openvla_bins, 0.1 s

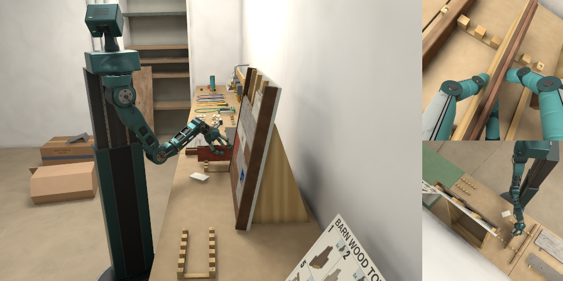R 78 46 1771, 66 67 35, 6 41 -91, 30, tips 0 -13 155, 25 14 153, -24 14 153. Base. Camera 1589, -2 -94 -34

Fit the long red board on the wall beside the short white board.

125 113 123 128 131 130 27 128 128 128 128 128 128 128 128 128 128 128 128
